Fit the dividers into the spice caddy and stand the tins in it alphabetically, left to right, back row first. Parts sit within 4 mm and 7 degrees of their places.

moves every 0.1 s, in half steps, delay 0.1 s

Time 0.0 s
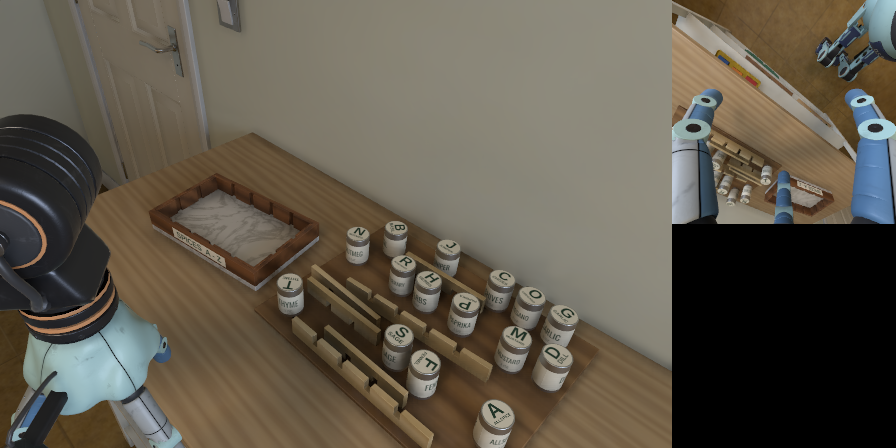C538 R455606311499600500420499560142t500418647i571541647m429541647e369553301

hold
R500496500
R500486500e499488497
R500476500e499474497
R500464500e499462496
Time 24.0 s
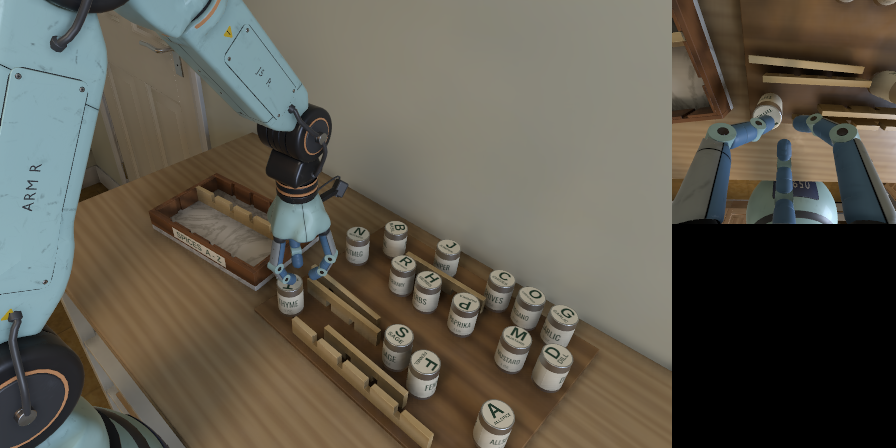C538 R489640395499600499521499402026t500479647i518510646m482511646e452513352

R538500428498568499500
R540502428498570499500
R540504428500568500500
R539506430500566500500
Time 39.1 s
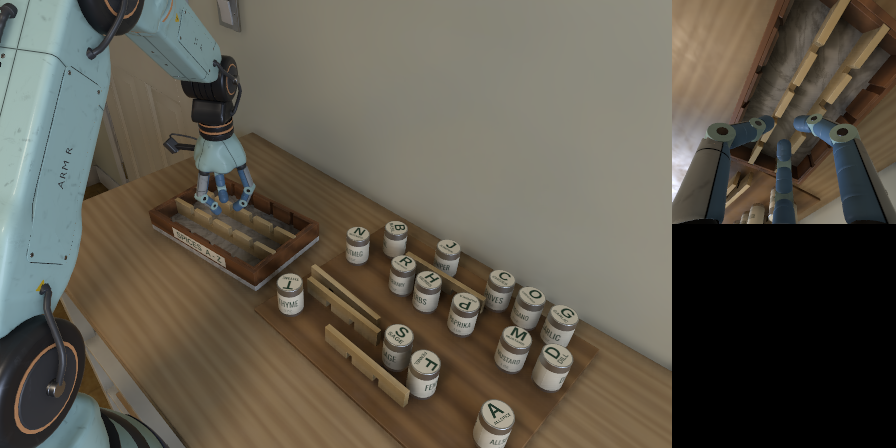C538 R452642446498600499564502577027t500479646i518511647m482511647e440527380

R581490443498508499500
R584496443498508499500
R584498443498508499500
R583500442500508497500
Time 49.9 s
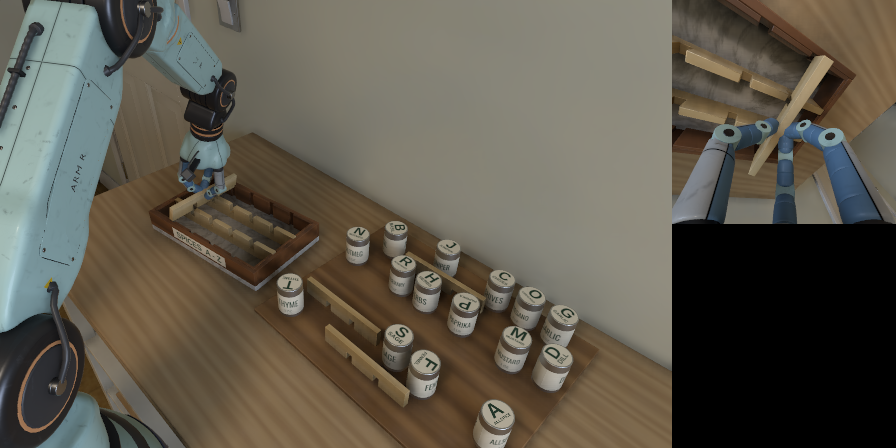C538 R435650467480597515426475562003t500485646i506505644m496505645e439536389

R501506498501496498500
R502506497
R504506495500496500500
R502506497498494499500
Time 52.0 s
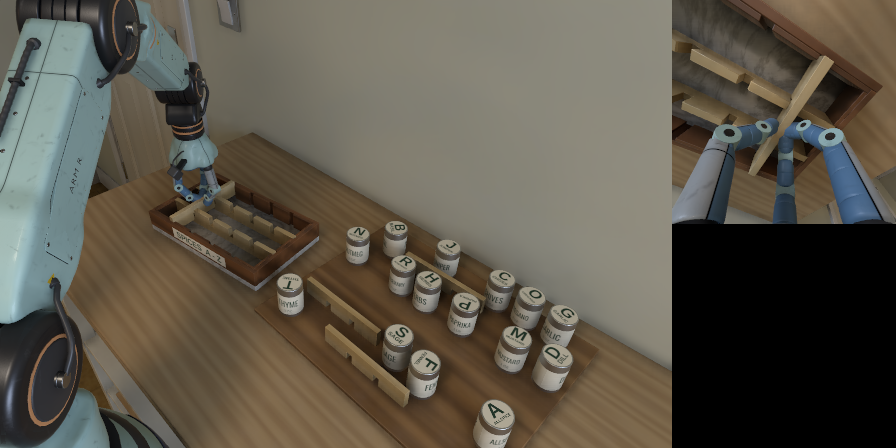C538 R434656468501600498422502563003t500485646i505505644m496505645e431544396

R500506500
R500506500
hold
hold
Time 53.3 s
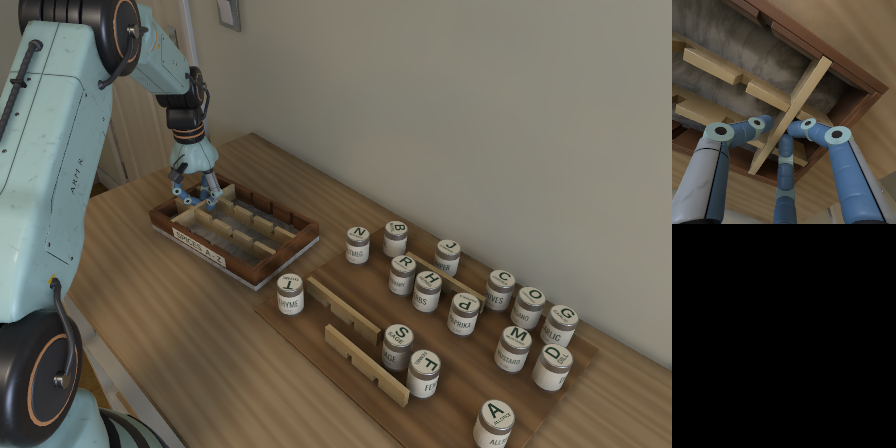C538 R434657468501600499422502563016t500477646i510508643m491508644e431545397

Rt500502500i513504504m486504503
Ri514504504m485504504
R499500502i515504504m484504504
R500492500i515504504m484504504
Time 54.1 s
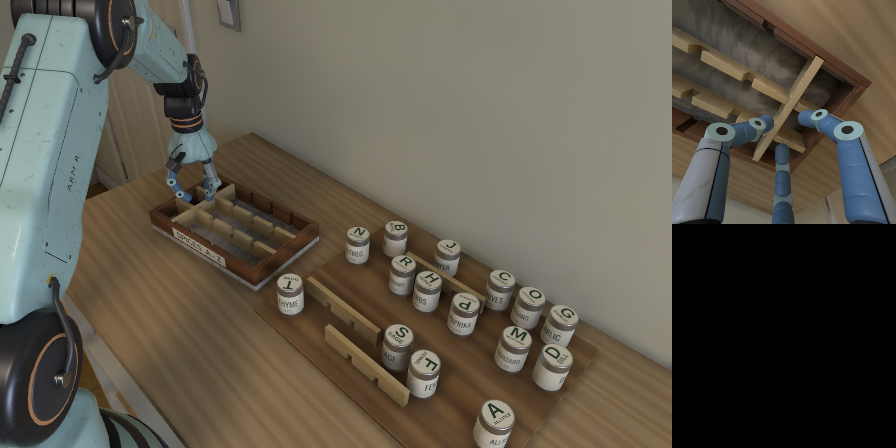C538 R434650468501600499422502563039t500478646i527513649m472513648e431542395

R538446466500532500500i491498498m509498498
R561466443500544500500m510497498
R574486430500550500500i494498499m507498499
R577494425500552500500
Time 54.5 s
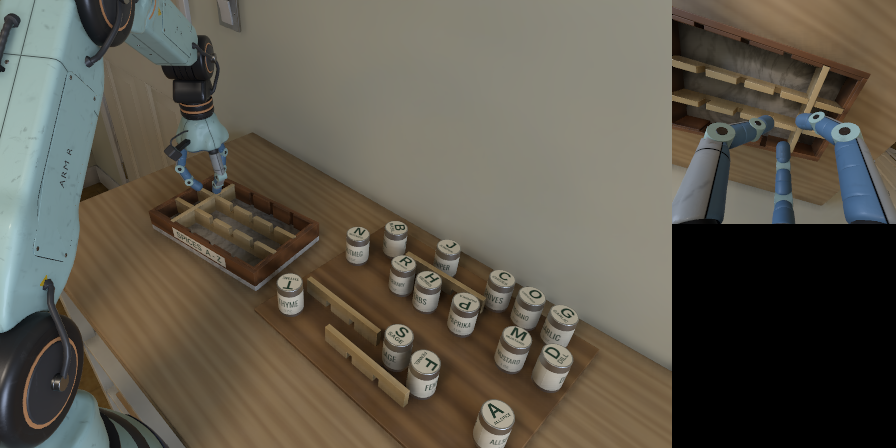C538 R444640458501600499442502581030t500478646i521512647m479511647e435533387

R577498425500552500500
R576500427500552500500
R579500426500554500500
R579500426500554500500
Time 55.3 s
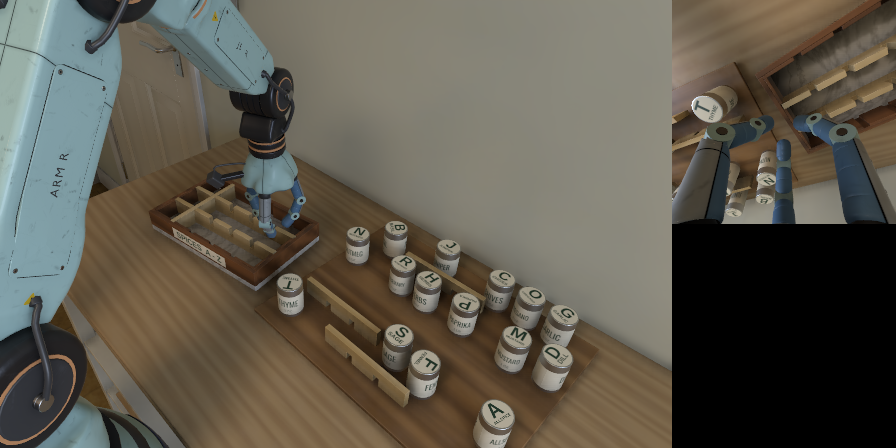C538 R479640423500600500524500597027t500478646i518510647m481511647e450519365

R578502428500552500500
R579504426500552500500
R574506430500550500500
R566510437500546500500
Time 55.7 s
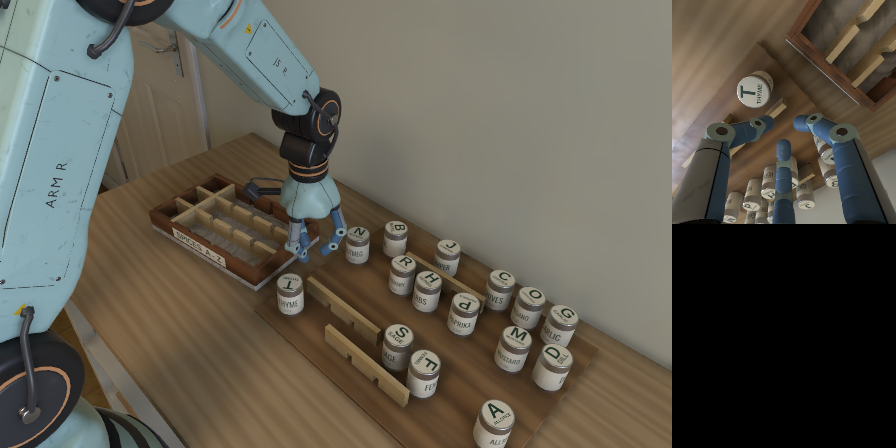C538 R494640409500600500556500583027t500478646i518510647m481511647e455518359

R555516449500536500500
R542522459498522499500
R527522473498510499500
R514520488
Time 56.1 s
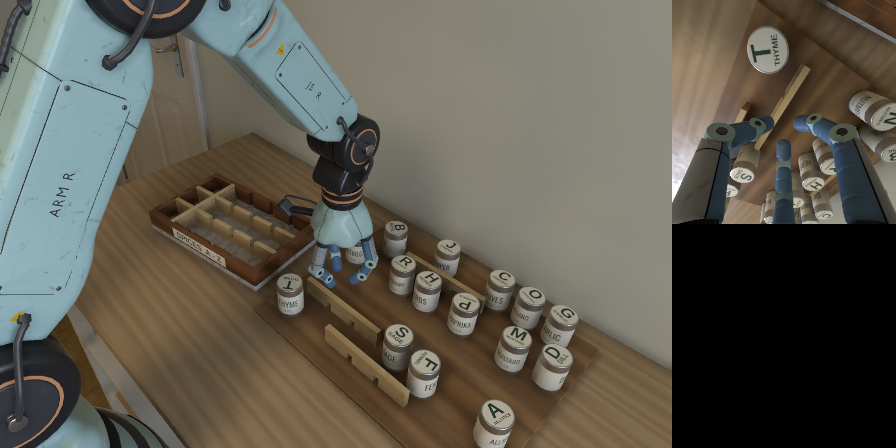C538 R505644398500600500574500568027t500478646i518510647m481511647e461519355

R506516495
R501508498
hold
hold
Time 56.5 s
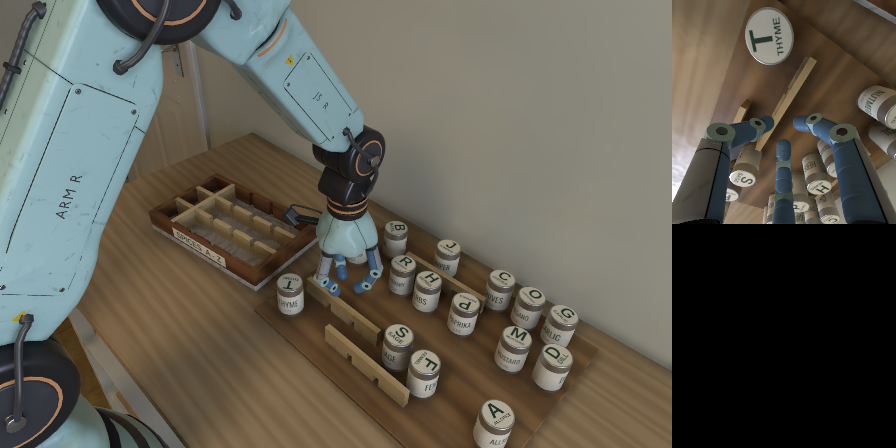C538 R506647397500600500574500567027t500478646i518510647m481511647e463520356

hold
R500516500
R502534501
R502540501
R500538500
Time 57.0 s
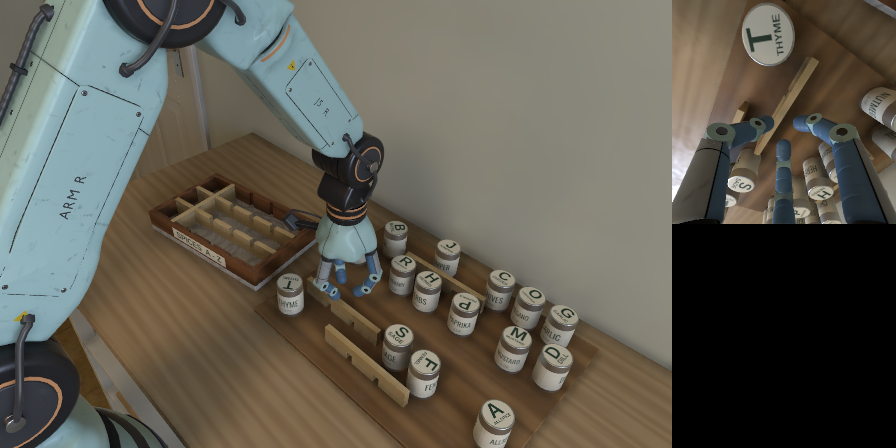C538 R506650397500600500574500567027t500478646i518510647m481511647e465522358

R500530497
R500522500
R500514500
R500510500
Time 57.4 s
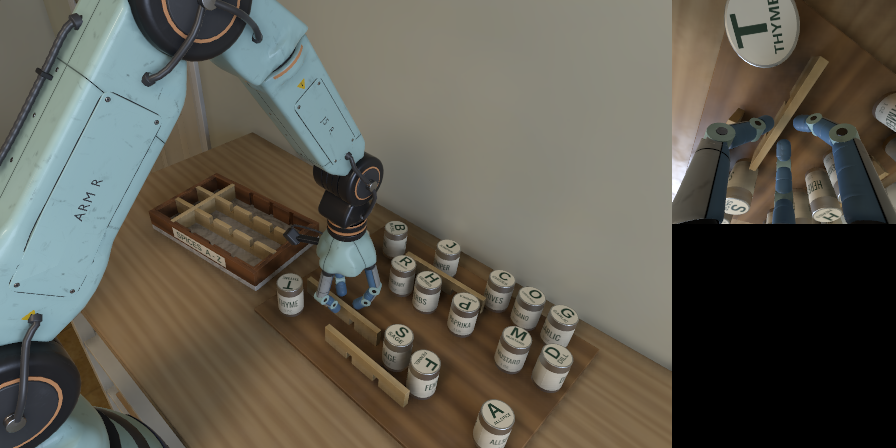C538 R507657397500600500574500567027t500478646i518510647m481511647e468525360

hold
hold
hold
Rt500504501i495497500m505497500
hold
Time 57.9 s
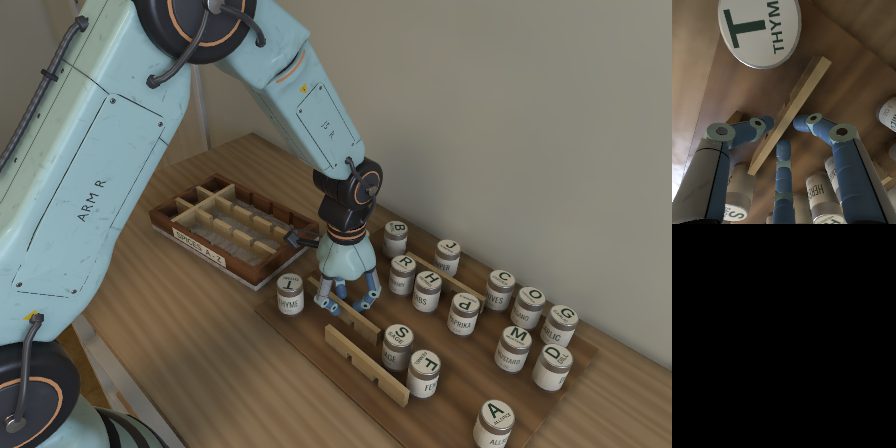C538 R507658397500600500574500567027t500478646i518510647m481511647e468526361

Rt500505500i495497500m505497500
Rt500506500i495497500m505497500
Rt500506500i495497500m505497500
Rt500501500i495497500m505497500
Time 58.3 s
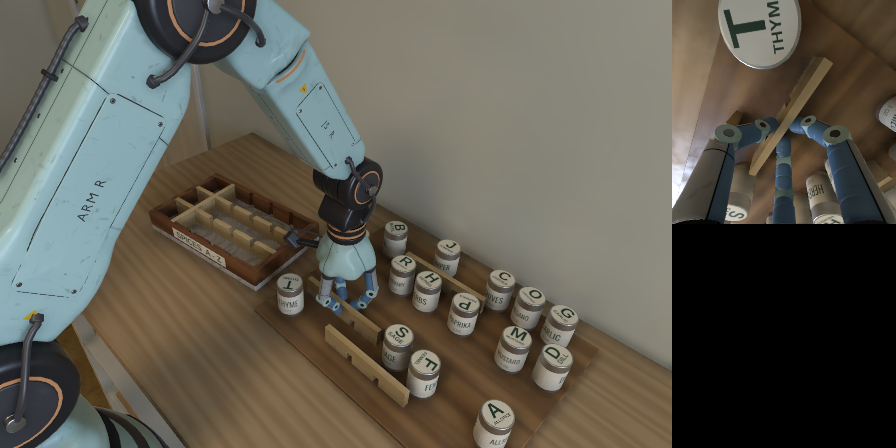C538 R507658397500600500574500567015t500484647i513507647m487508647e468526361

Ri500500499m506496499
Rm506496499
Rm506496499
Rt500508497i493495497m507495496
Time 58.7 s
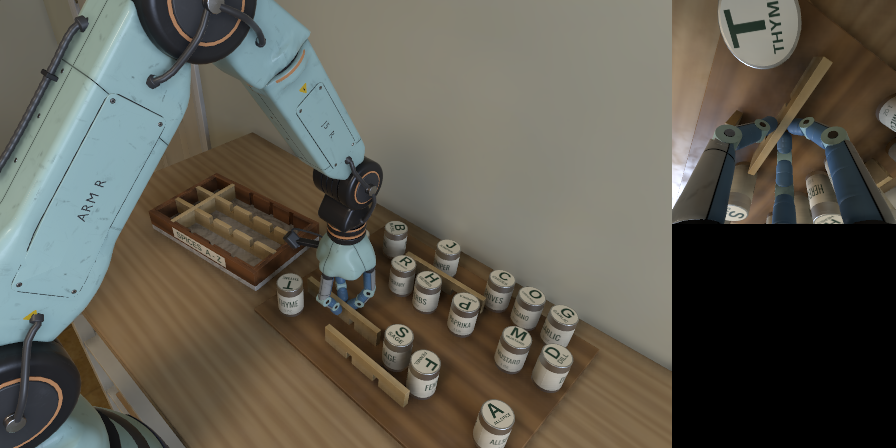C538 R507658397500600500574500567011t500483648i511507647m492506648e468526361

Rt500518491i480488488m518488486
Rt500527484i470482477m527482474
Rt500529481i472482475m528481472
Rt500528482i472483475m528481473
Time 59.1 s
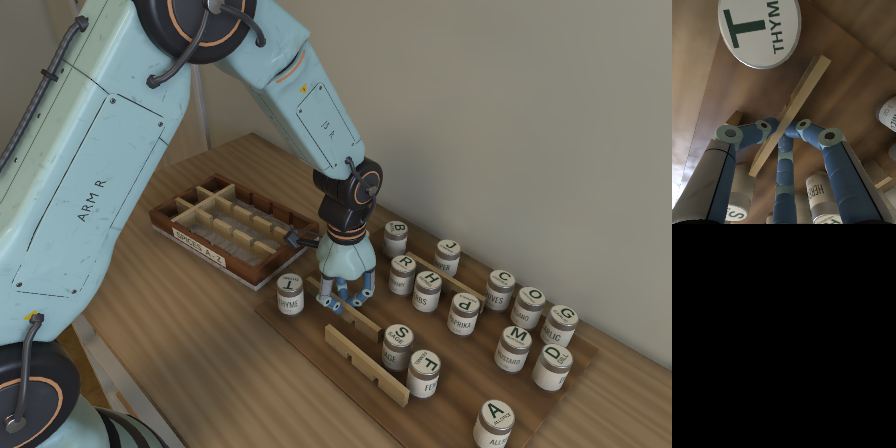C538 R507658397500600500574500567003t500485647i506505645m496505645e468526361

hold
hold
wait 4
R500494500
R500486500
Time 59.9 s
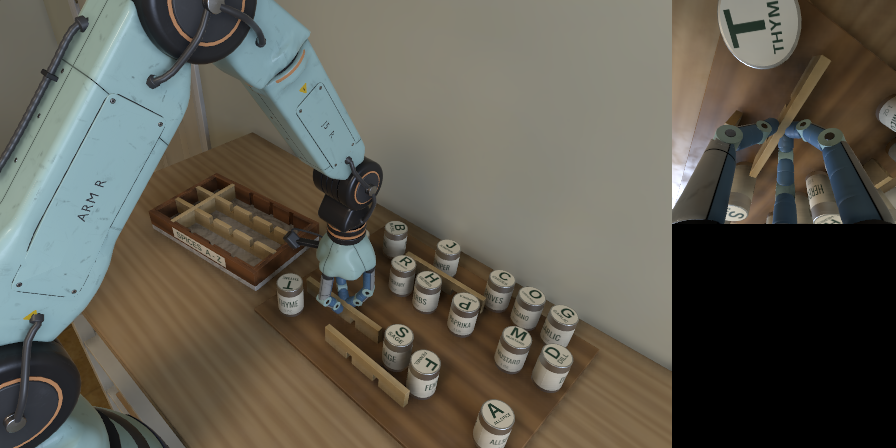C538 R507658397500600500574500567003t500485646i506505645m496505645e468525361

R500472500
R500458500
R496442502
R488430509
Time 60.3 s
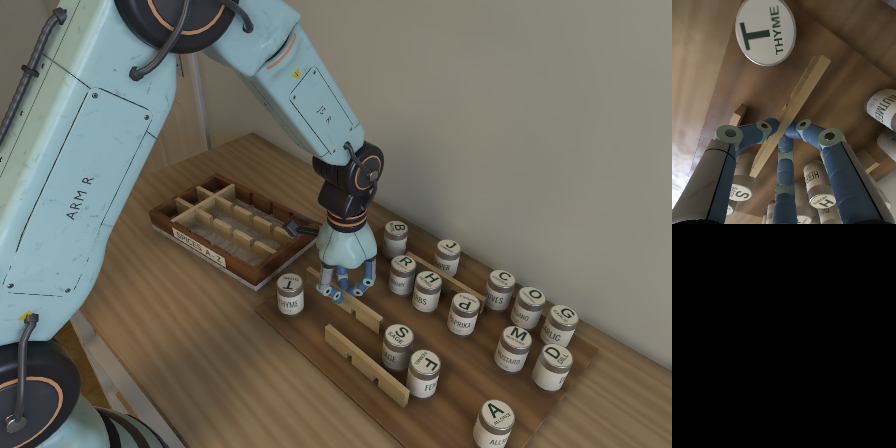C538 R506649397500600500574500567003t500485646i506505645m496505645e464521357

R474430525502486501500
R452448549504462505500
R434470566504444508500t500527483
R427486576507436508500
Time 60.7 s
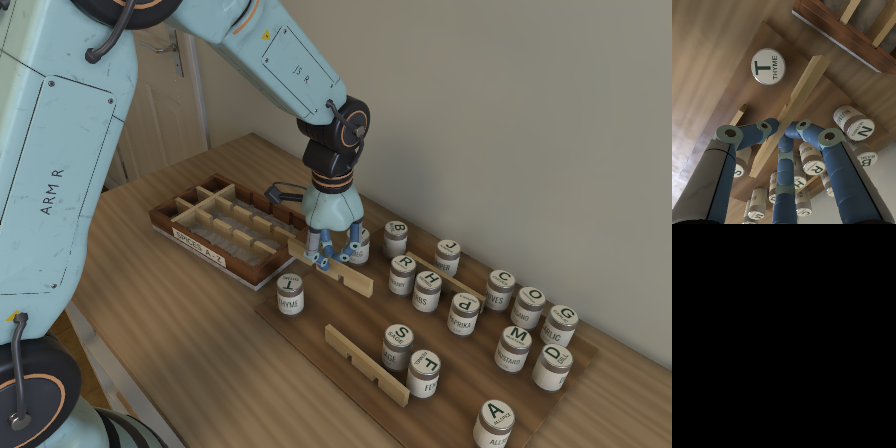C538 R499638405498600502560500580003t500485646i506505645m496505645e458517355

R426496574508434509500
R427500573510434507500
R426500574512434507500
R427500573512434507500
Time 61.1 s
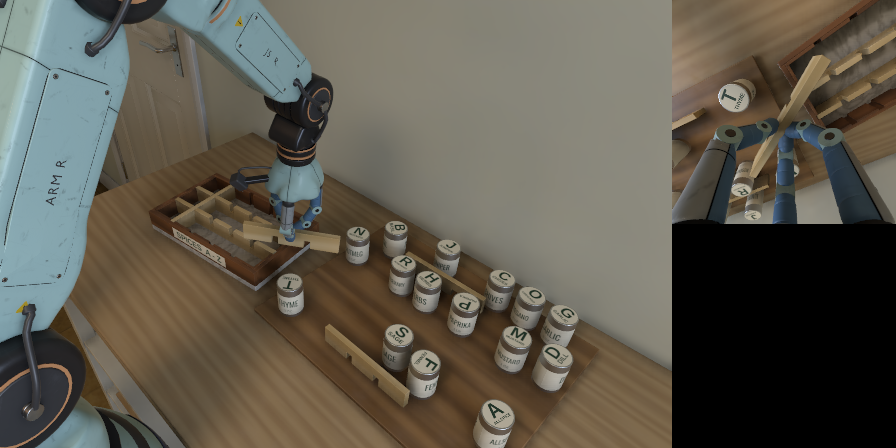C538 R482637421491599505514496599003t500485646i506505645m496505645e453518360

R426500574515434506500
R426502574516436505500
R426502574518434503500
R427504573518434503500
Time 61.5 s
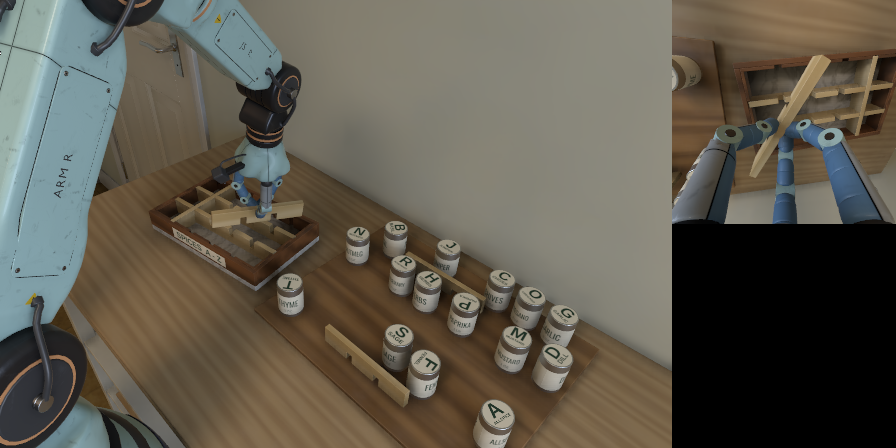C538 R466637438484598510465485592003t500485646i506505645m496505645e450521368

R432508569518440503500
R435514564518444503500
R447520553514458501500
R462524539509478502500
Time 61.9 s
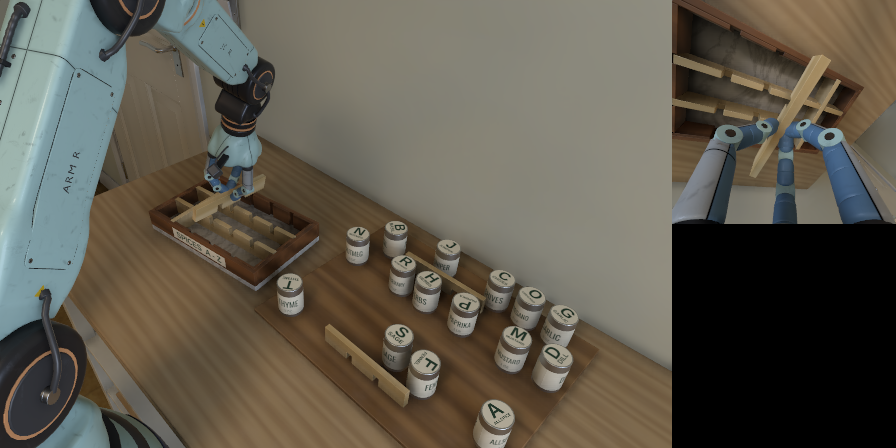C538 R451639453477596513430474566003t500485646i506505645m496505645e446526377

R477524525504492501500
R489524512
R496516505
R500508500
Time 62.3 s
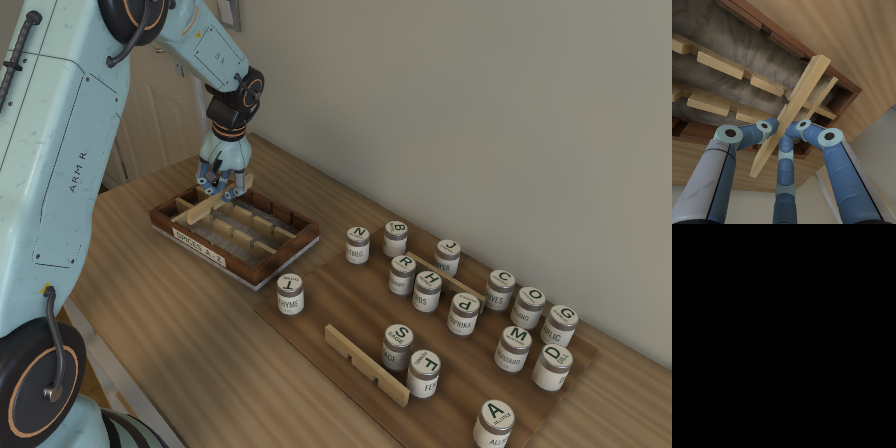C538 R446645458476596514426473561003t500485646i506505645m496505645e445531382

hold
hold
hold
R499504504494502501500
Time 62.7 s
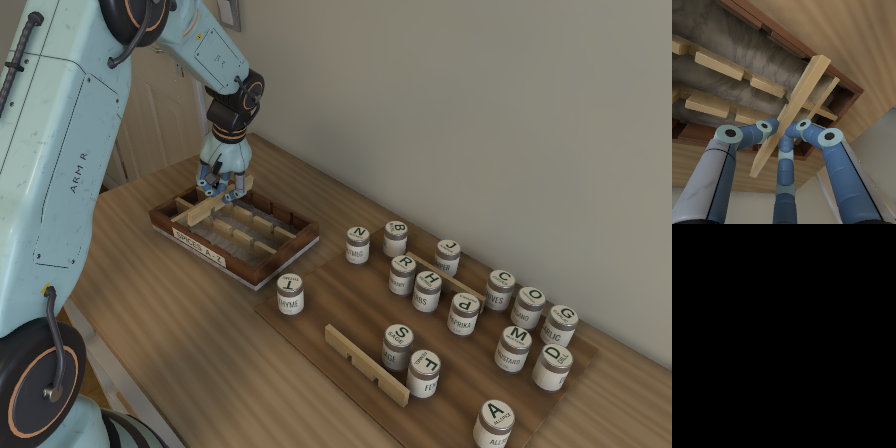C538 R446645458476596514426473561003t500485646i506505645m496505645e445531382

R498508506489504502500
R499512504
R502512501
R500508500499500502500
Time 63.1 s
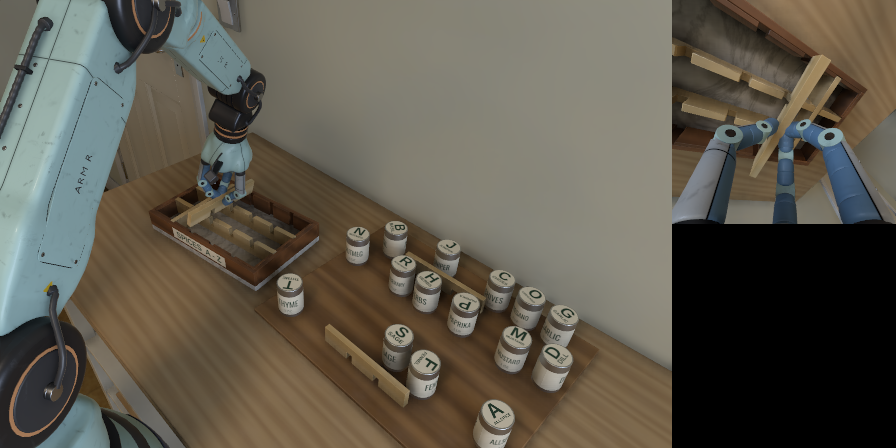C538 R446647458475596510427475564003t500485646i506505645m496505645e445533385

R500506500
R500506500499502502500
R501504498499504502500
R502504497500506500500
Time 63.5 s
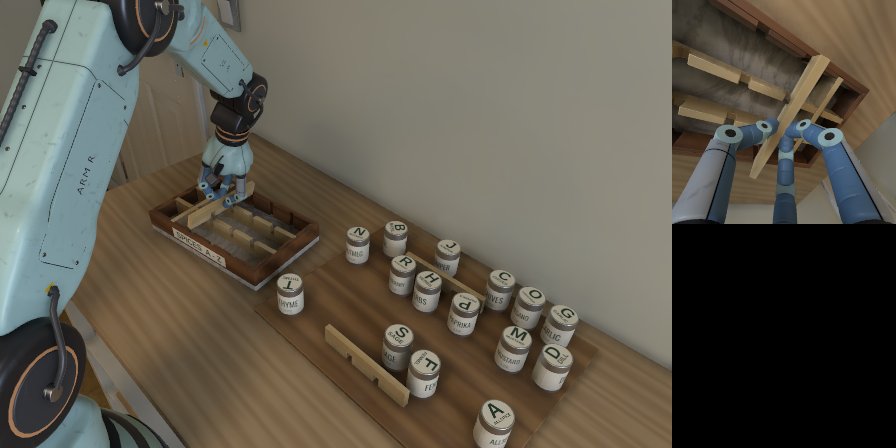C538 R446648458474596509428475564003t500485646i506505645m496505645e445534386

hold
R502502501501502498500
R502504504502500497500
R500504503502498497500
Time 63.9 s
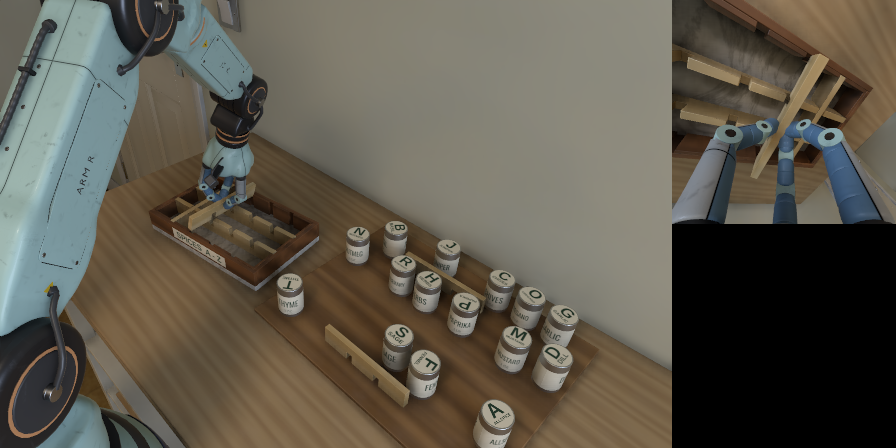C538 R447649458476596510429475566003t500485646i506505645m496505645e445534385

R499504502505500496500
R500504500505500496500
R500504500505498496500
R501504498502496497500
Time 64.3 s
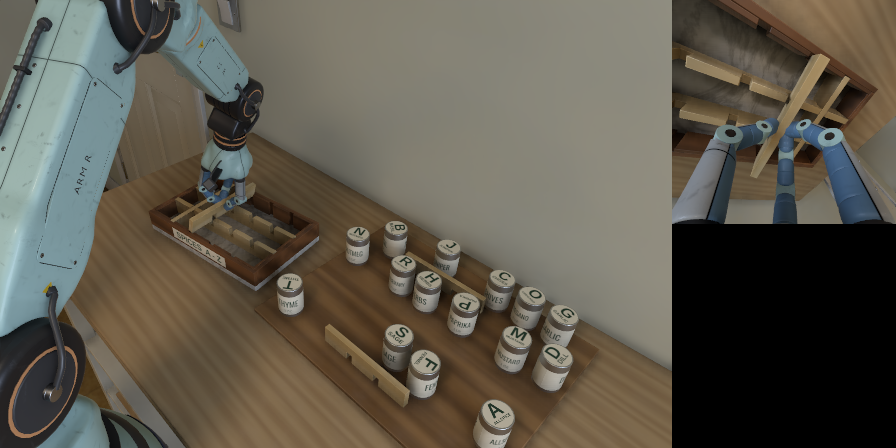C538 R447650458478597513428475565003t500485646i506505645m496505645e445533385

R504504498500494500500
R504504498500494500500
R502502497498494499500
R497504500491498488500
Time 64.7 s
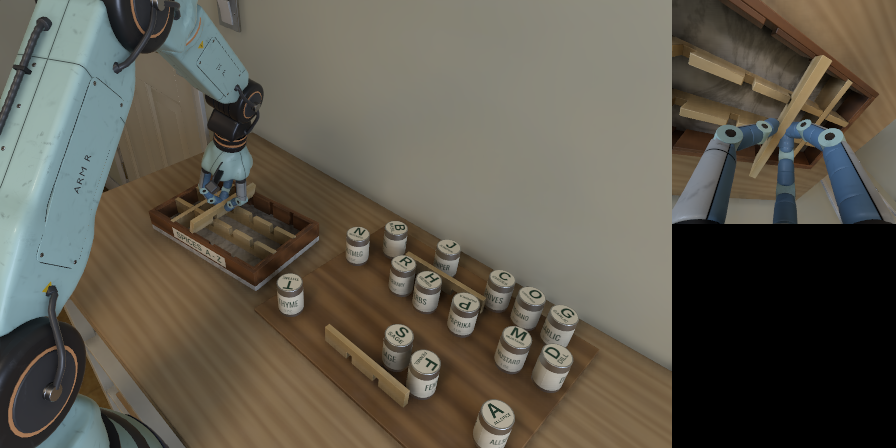C538 R447650458478597513425475562003t500486646i506506645m496506645e445533385

R492504504484500478500
R488508506479502475500
R490510507481502476500
R492508507487502481500
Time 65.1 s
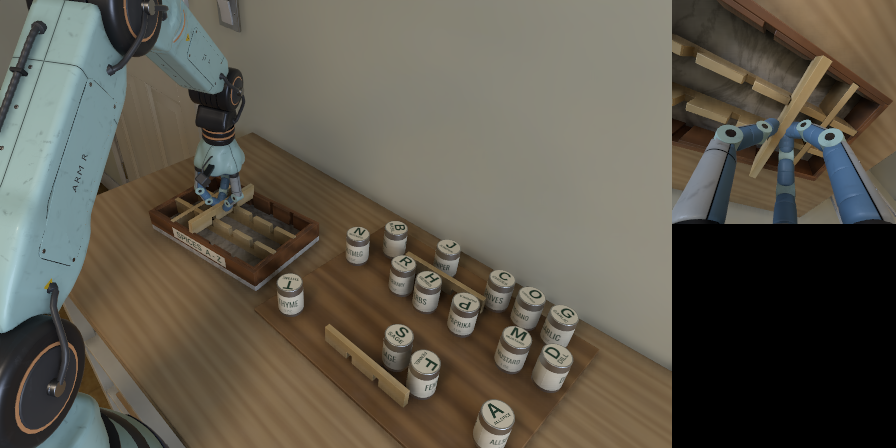C538 R446651458492600501423493564003t500486646i506505645m496506645e441535388

R495508504492502487500
hold
hold
hold
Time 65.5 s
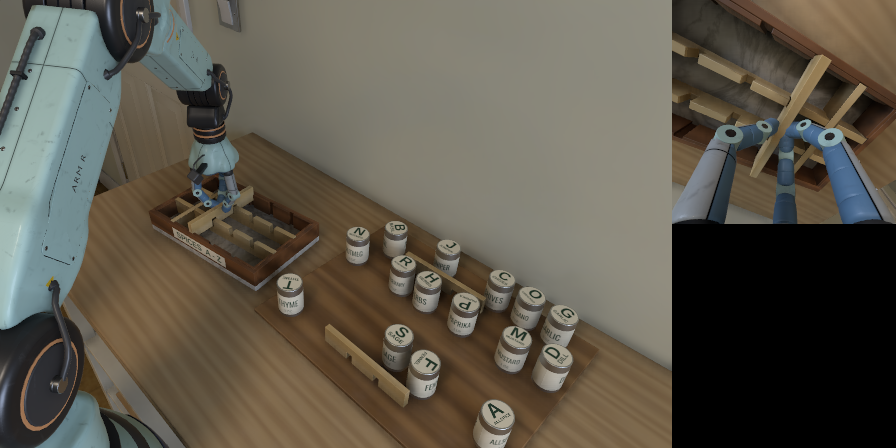C538 R445653459500600496424503565003t500486646i506505645m496506645e437538391

R502504501
R502506501
R500508500
R496508499
R497510500
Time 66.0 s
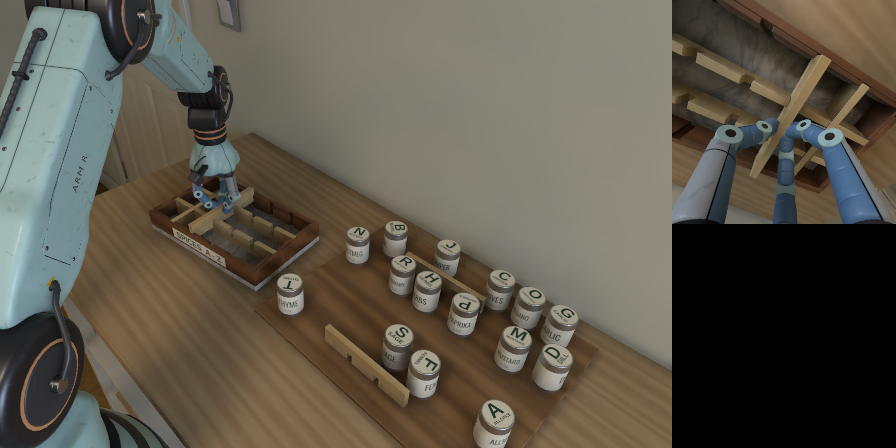C538 R445654459500600496424503565003t500486646i506505645m496506645e437539392

R500510500
R502508501
R500508500
R500506500
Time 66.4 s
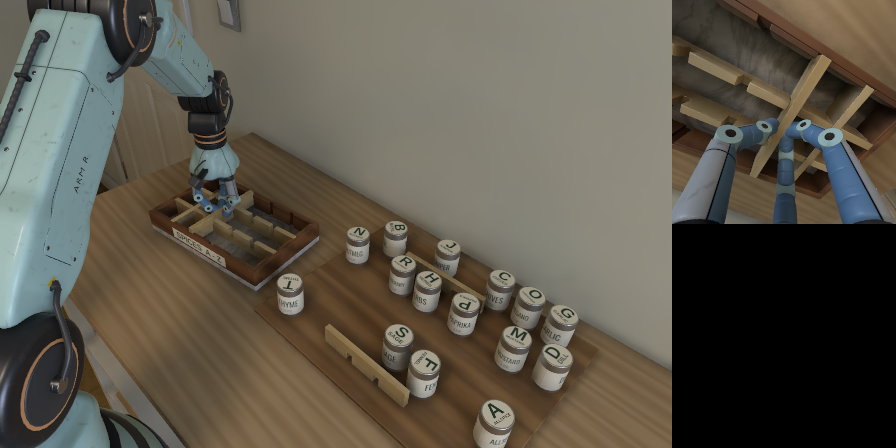C538 R445656459500600496424503565003t500486646i506505645m496505645e437540393

R500504500
hold
hold
hold
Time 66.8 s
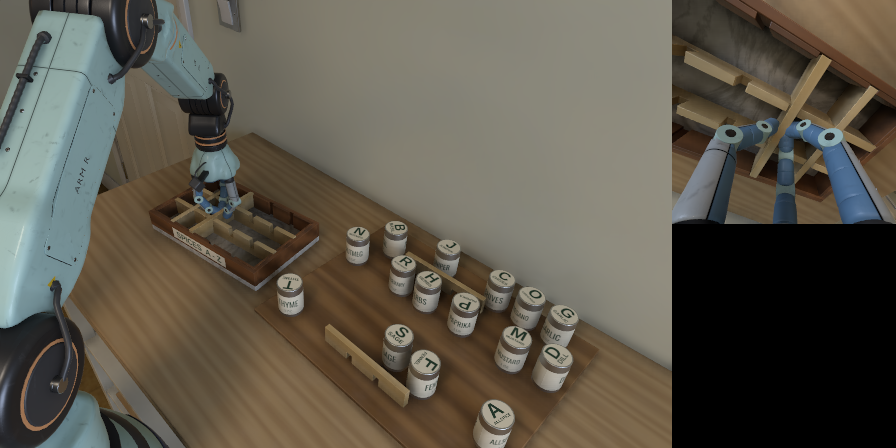C538 R445657459500600496424503565003t500486646i506505645m496505645e437540393

Rt500514493i485490489m515489488
Rt500499500i499500500m501500500
Rt500498500i502501500m498501500
Rt500496500i503502500m497502500
Rt500493499i508504500m489505500
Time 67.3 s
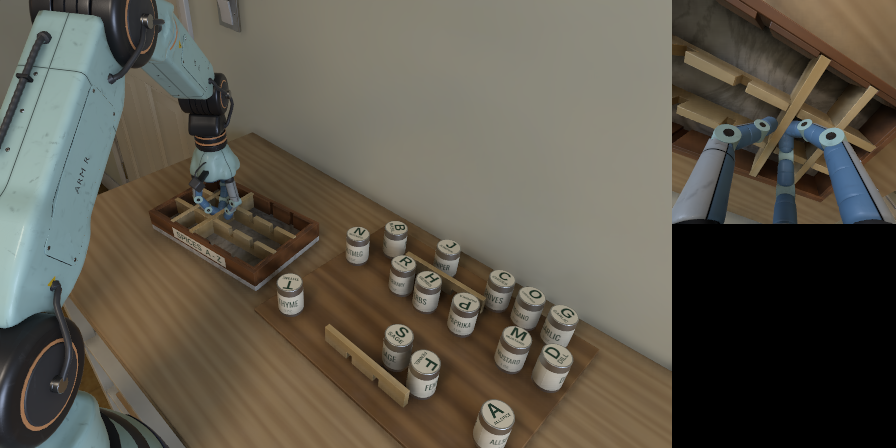C538 R445657459500600496424503565009t500482647i508507645m494507646e437540393

Rt500492499i509504501m489504500
Rt500496500m487504501
Rt500501500i507502501m487504502
Ri507502502m486503503
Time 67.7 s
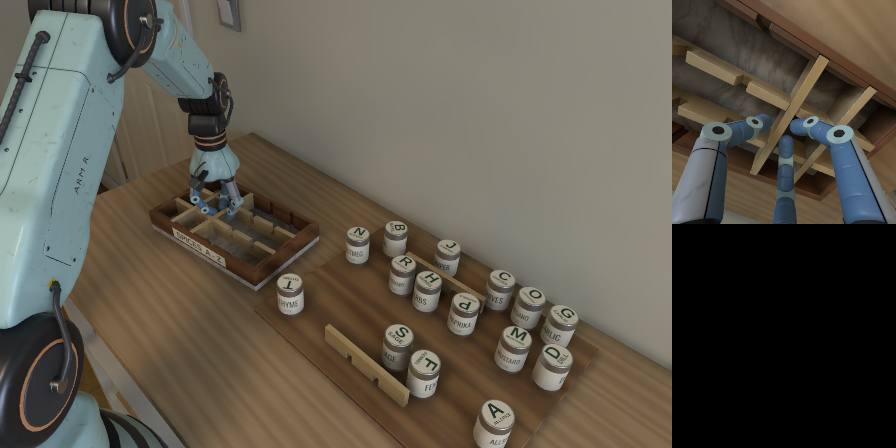C538 R445656459500600496424502564020t500476646i513509645m489509644e437540393

Rt500502500i508502502m485503504
R500500500i508502503m485503505
R502492501i509502503m484504505
R502476501i509502503m484504505
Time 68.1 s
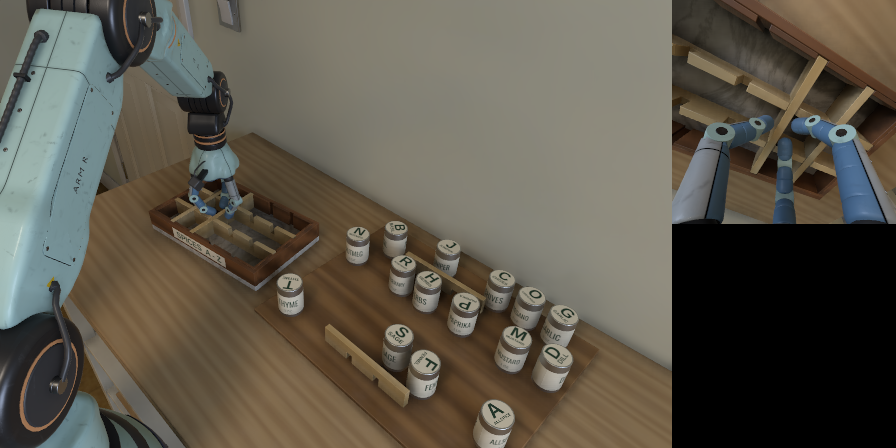C538 R445656459500600496424502564023t500478646i516510645m485510644e437540392

R502460501i508502502
R506446495500506500500i503500501m489503503
R514440481500518500500i497499499m504499499
R531448458500532500500i495499499m509498498
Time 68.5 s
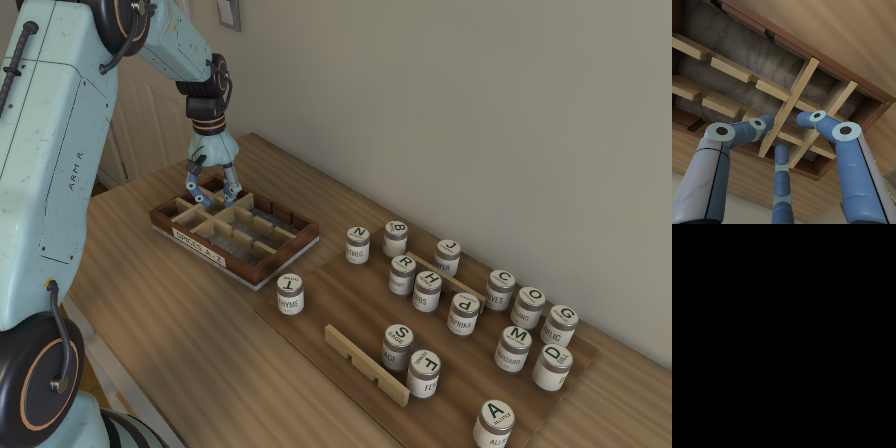C538 R446646458500600496426502567037t500478646i523512648m471513649e437536389

R549468434501544498500m510497498
R560486422501550498500
R566494417500552500500
R566498417500554500500
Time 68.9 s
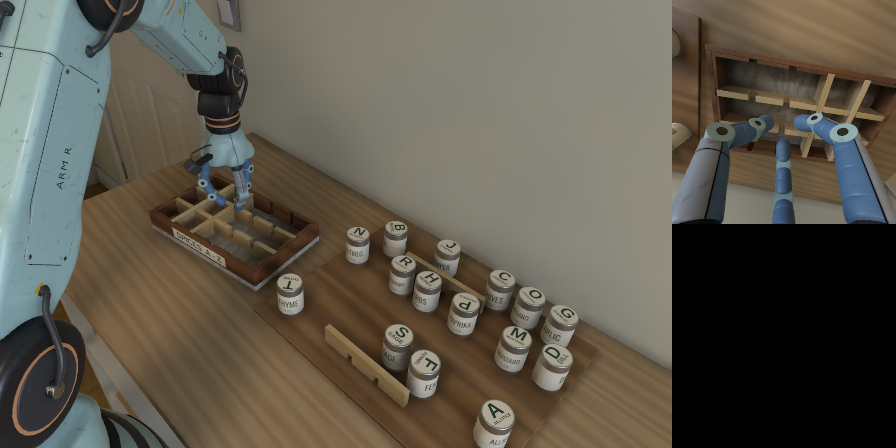C538 R459640441499600498457502590028t500478646i519511647m480511647e442524375

R563500417500552497500
R563500415500552497500
R564500416501552498500
R563500417500552500500
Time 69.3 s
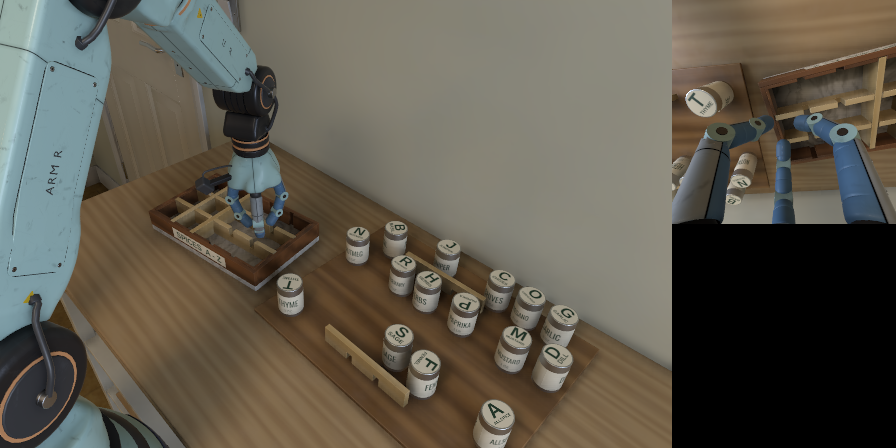C538 R471640425500600499491501600027t500478646i519511647m481510647e446519367

R564500416498552499500
R564500416500552497500
R563500417501552498500
R563502417500552500500
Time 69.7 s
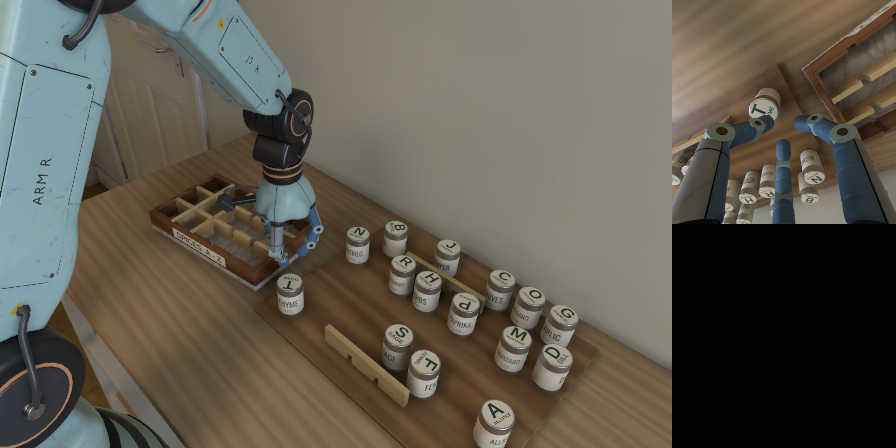C538 R484640406500600499531500595027t500478646i519511647m481510647e450515357

R566504417500552500500
R562506422498548499500
R553510427498544499500
R545516439501536498500
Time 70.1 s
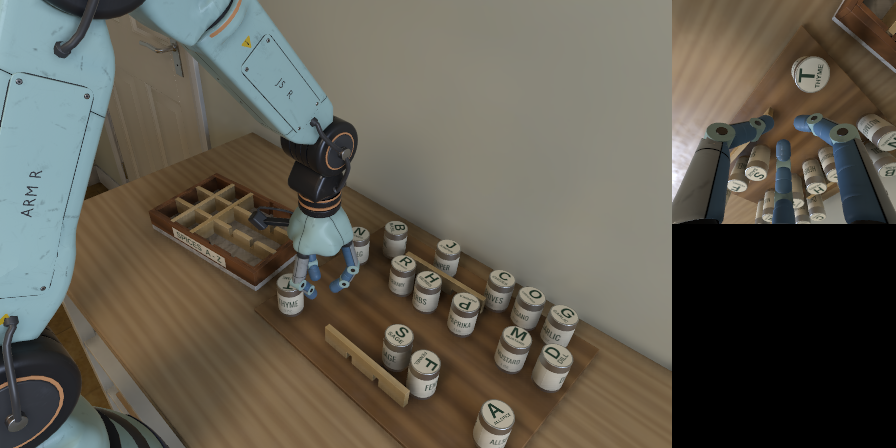C538 R499641386499600500568500574027t500478646i519511647m481510647e456513348

R535522456501520498500
R523524472498510499500
R511520485
R504514495
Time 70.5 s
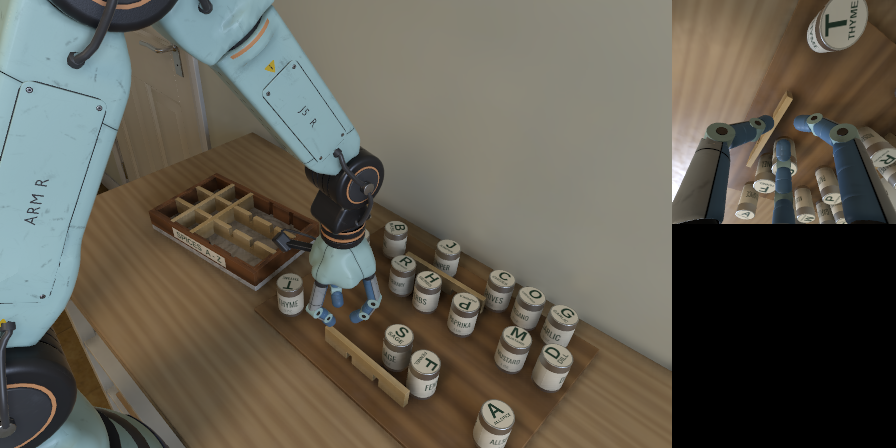C538 R505645379500600500575500566027t500478646i519511647m481510647e460515347

R501506498
R500502500
hold
hold
R499516504500498500500
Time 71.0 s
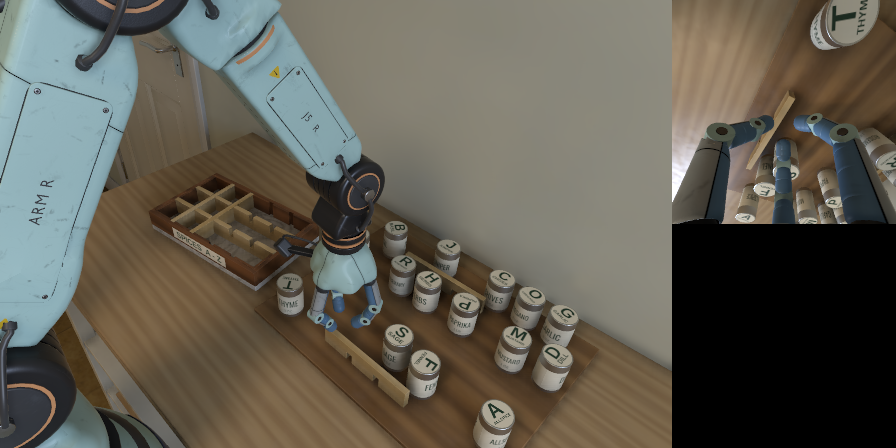C538 R505647379500600500575500566027t500478646i519511647m481510647e461515347

R500534507
R501540506
R500536503
R499528502
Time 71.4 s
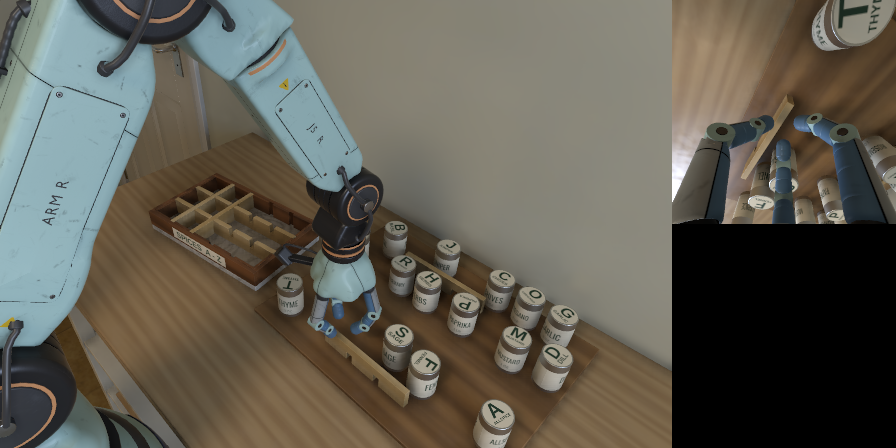C538 R505653380500600500574500567027t500478646i519511647m481510647e465518350

R500522500
R500516500
R500510500
hold
